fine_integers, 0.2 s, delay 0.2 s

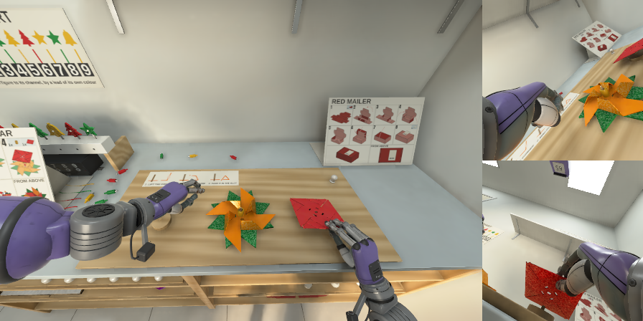R 397 -255 74, 92 35 -15, 14 5 99, 0, tips 16 40 124, 24 54 125, 7 51 125, -10 40 63. L 443 154 100, 31 -16 -94, -84 43 -34, 13, tips 27 -78 96, 23 -106 124, 7 -106 126, -10 -40 66. Base. Head 0 41. Camera 174 0 513, 76 0 -65, 0 -100 0
39719,-25503,7398,11015,15996,13772,0,1572,4042,12360,2377,5354,12527,658,5150,12482,-1006,4007,6282,44333,15358,9960,-15293,24941,-4415,1264,2700,-7837,9596,2338,-10593,12423,673,-10609,12563,-981,-4010,6554,0,0,0,10,7122

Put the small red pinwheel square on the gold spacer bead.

40301,-17516,10364,11460,16571,13332,44,1696,5577,11769,2229,4560,12220,571,4436,12088,-1006,4061,5916,44340,15375,9947,-15296,24941,-4413,1264,2701,-7845,9587,2422,-10610,12428,671,-10617,12564,-982,-4025,6514,-6,-13,1,12,7123
